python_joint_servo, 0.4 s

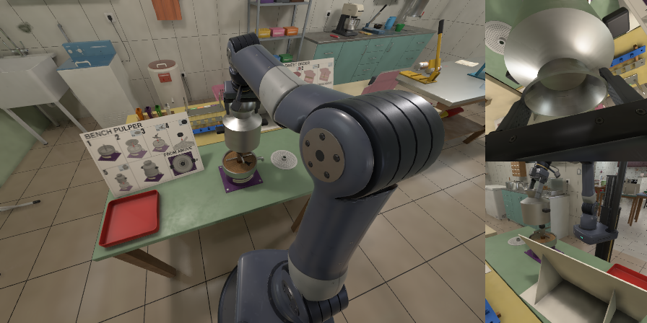R joints -23 21 64 -7 72 -163, 555 186 353, 41 5 -91, -12 99 0, 93. Torso joints 431. Camera 19 158 675, 66 3 -75, 5 -100 0
arm.servo_j([-0.408, 0.365, 1.117, -0.125, 1.254, -2.844])
arm.gripper.move(0.093)
torso.move(0.431)

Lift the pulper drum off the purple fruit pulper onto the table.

arm.servo_j([-0.285, 0.569, 0.850, -0.101, 1.305, -2.910])
arm.gripper.move(0.080)
